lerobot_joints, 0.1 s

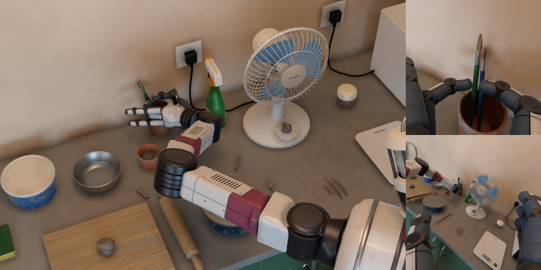R joints 146 76 65 144 -21 -13 27, 352 -64 411, 25 96 -7, 90 -21 37, 126, tips 0 -75 145, 23 74 147, 0 74 147, -23 74 147. L joints 90 84 68 84 1 71 24, 479 839 129, 28 95 -12, 96 -28 1, 8, tips 0 17 129, 23 -90 139, 0 -9 131, -23 -90 139. Torso joints 229. Camera -763 87 1469, 63 29 -72, 39 -92 -3
{"right_j1.pos": 145.6, "right_j2.pos": 75.7, "right_j3.pos": 65.1, "right_j4.pos": 143.8, "right_j5.pos": -21.2, "right_j6.pos": -13.0, "right_j7.pos": 27.4, "right_grip.pos": 100, "right_thumb_x.pos": 0.0, "right_thumb_y.pos": -75.3, "right_thumb_z.pos": 145.1, "right_index_x.pos": 23.0, "right_index_y.pos": 73.6, "right_index_z.pos": 146.7, "right_middle_x.pos": 0.0, "right_middle_y.pos": 73.6, "right_middle_z.pos": 146.7, "right_ring_x.pos": -23.0, "right_ring_y.pos": 73.6, "right_ring_z.pos": 146.7, "left_j1.pos": 90.4, "left_j2.pos": 84.5, "left_j3.pos": 68.3, "left_j4.pos": 83.7, "left_j5.pos": 1.4, "left_j6.pos": 71.2, "left_j7.pos": 24.3, "left_grip.pos": 6, "left_thumb_x.pos": 0.0, "left_thumb_y.pos": 16.5, "left_thumb_z.pos": 128.8, "left_index_x.pos": 23.0, "left_index_y.pos": -90.2, "left_index_z.pos": 139.2, "left_middle_x.pos": 0.0, "left_middle_y.pos": -9.0, "left_middle_z.pos": 131.5, "left_ring_x.pos": -23.0, "left_ring_y.pos": -90.3, "left_ring_z.pos": 139.2, "t1.pos": 229.2}

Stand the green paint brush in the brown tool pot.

{"right_j1.pos": 145.7, "right_j2.pos": 75.8, "right_j3.pos": 65.1, "right_j4.pos": 143.9, "right_j5.pos": -21.2, "right_j6.pos": -13.0, "right_j7.pos": 27.4, "right_grip.pos": 100, "right_thumb_x.pos": 0.0, "right_thumb_y.pos": -75.3, "right_thumb_z.pos": 145.1, "right_index_x.pos": 23.0, "right_index_y.pos": 73.6, "right_index_z.pos": 146.8, "right_middle_x.pos": 0.0, "right_middle_y.pos": 73.6, "right_middle_z.pos": 146.8, "right_ring_x.pos": -23.0, "right_ring_y.pos": 73.6, "right_ring_z.pos": 146.8, "left_j1.pos": 93.0, "left_j2.pos": 87.5, "left_j3.pos": 69.5, "left_j4.pos": 91.6, "left_j5.pos": 2.9, "left_j6.pos": 75.7, "left_j7.pos": 20.2, "left_grip.pos": 30, "left_thumb_x.pos": 0.0, "left_thumb_y.pos": 32.5, "left_thumb_z.pos": 128.8, "left_index_x.pos": 23.0, "left_index_y.pos": -99.2, "left_index_z.pos": 132.2, "left_middle_x.pos": 0.0, "left_middle_y.pos": -28.0, "left_middle_z.pos": 130.5, "left_ring_x.pos": -23.0, "left_ring_y.pos": -99.3, "left_ring_z.pos": 132.2, "t1.pos": 229.2}
